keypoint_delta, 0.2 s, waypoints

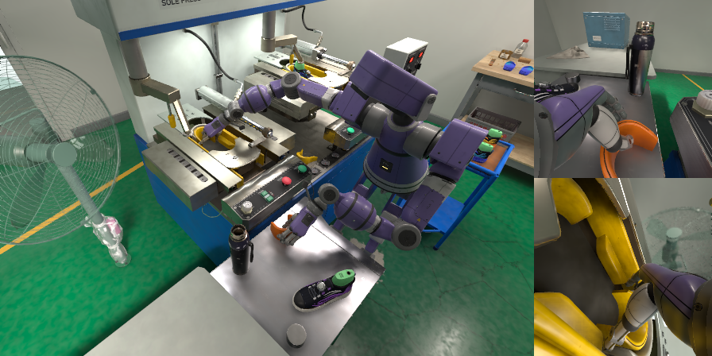R -271 823 1164, -41 82 40, -70 0 -71, 72, tips 15 -12 123, 15 106 124, 6 44 74, -10 40 66. L 90 840 609, -53 82 20, 35 0 94, 36, tips 16 -24 123, 21 -73 125, 4 -76 125, -12 -76 122. Camera 887, 2 68 73, 100 -3 0

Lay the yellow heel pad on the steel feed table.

R497503503497500497503500504t500500500i500500500m500500500r500500500 L500506500501500504497499494t499505501i500498500m500501500r500500500
